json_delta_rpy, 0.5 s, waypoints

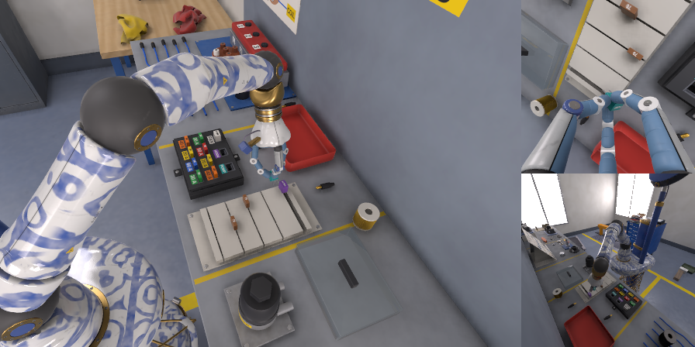R 512 273 101, 10 -31 -94, -24 91 -33, 7, tips 0 -4 144, 12 6 146, -14 8 146. Camera 384 -188 677, 13 62 -77, 99 -14 5

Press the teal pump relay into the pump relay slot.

{"arm": {"position": {"x": -46.7, "y": 29.2, "z": -0.1}, "rotation": {"roll": 19.7, "pitch": 5.5, "yaw": -0.3}, "grip": 0.00, "thumb": {"thumb_x": 0.0, "thumb_y": 6.1, "thumb_z": -3.0}, "index": {"index_x": -18.0, "index_y": -4.9, "index_z": -9.9}, "middle": {"middle_x": 18.0, "middle_y": -5.0, "middle_z": -9.0}}}
